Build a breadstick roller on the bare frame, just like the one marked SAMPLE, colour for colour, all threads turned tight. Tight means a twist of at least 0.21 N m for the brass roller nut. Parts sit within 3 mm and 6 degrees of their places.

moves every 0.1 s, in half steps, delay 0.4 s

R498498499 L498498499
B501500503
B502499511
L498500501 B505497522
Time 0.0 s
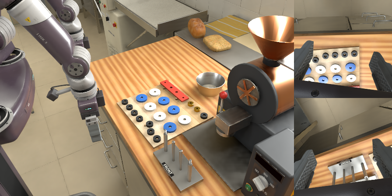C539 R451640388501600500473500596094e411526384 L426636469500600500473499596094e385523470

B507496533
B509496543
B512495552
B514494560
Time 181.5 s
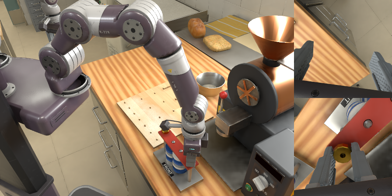C539 R524679383500600500528500596029e491562396 L394636514499600500410499544094e366523484

R497502499500614500500
R497502499498616501500
R496502500498616501500
R496502500500614500500
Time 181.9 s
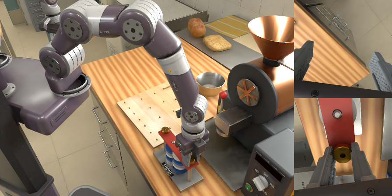C539 R524679383500600500595500531029e491562396 L394636514499600500410499544094e366523484

R496502500500614500500
R496502500498614501500
R496502500498614501500
R498502501500608500500
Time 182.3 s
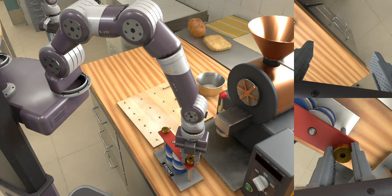C539 R524679383500600500586500448029e491562396 L394636514499600500410499544094e366523484

R497502499500566500500
R497502499500526500500
hold
hold
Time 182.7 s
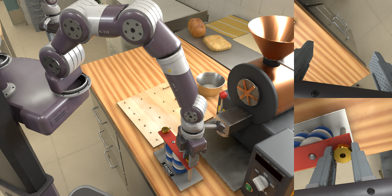C539 R524679383500600500518500402029e491562396 L394636514499600500410499544094e366523484

R497502499500500500510
R497502499500500500508
hold
hold
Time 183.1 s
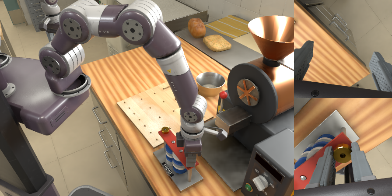C539 R524679383500600500498500400029e491562396 L394636514499600500410499544094e366523484

R496496502500492500500
R498494501500450500500
R500492500499406498500
R500494500499388498500
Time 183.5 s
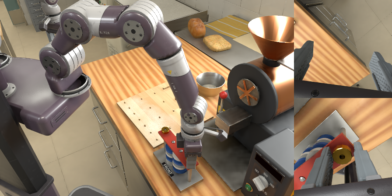C539 R524680383500600501498501400037e491562395 L394636513499600500410499544094e366523484

R498498501500384500500
R498498501501384502500
R498498501502382499500
R497498499502382499500
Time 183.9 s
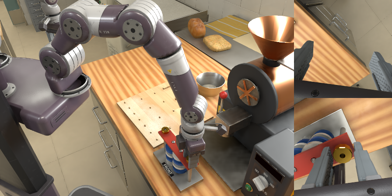C539 R524679383500600500543500410037e490562396 L394636514499600500410499544094e366523484

R497498499500384500500
R498498501500382500500
R498498501502382499500
R497498499502382499500
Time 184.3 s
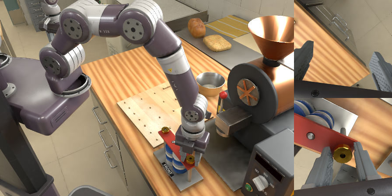C539 R524679383500600500597500476037e490562396 L394636514499600500410499544094e366523484

R497498499500382500500
R498498501500384500500
R498498501500382500500
R497498499500384500500
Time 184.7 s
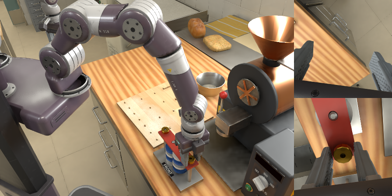C539 R524679383501600500580499560037e490562396 L394636514499600500410499544094e366523484

R497498499500382500500
R498498501500382500500
R498498501500384500500
R498498501502384499500
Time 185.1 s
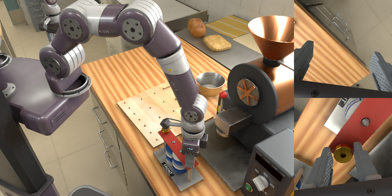C539 R524679383500600500504500600037e490562396 L394636514499600500410499544094e366523484

R498498501502384499500
R497498499500384500500
R497498499499382498500
R498498501502382499500
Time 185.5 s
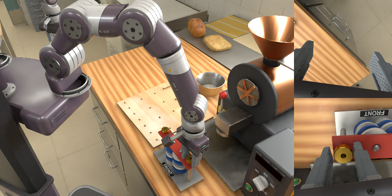C539 R524679383500600500433500575037e491562396 L394636514499600500410499544094e366523484

R498498501500390500500
R497498499500432500500
R497498499500476500500
hold
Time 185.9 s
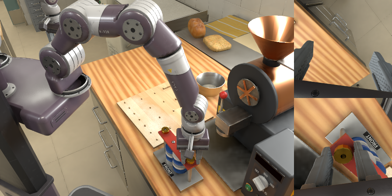C539 R524679383500600500401500485037e491562396 L394636514499600500410499544094e366523484

hold
R496498502499500498463
hold
hold
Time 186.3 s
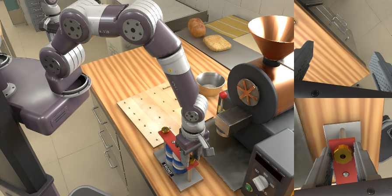C539 R524679383500600500416500446037e491562396 L394636514499600500410499544094e366523484

hold
R497498499500526500500
R497498499500574500500
R497498499500606500500
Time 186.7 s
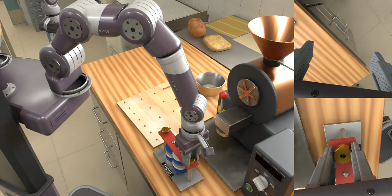C539 R524679383500600499416500446029e490562396 L394636514499600500410499544094e366523484

R497498499500616500500
R497498499500618500500
R497498499500616500500
R497498499500616500500
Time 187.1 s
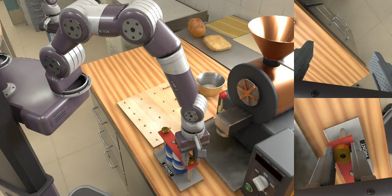C539 R524679383500600500401500490028e490562396 L394636514499600500410499544094e366523484

R497498499500616500500
R497498499498618501500
R497498499498616501500
R497498499500616500500
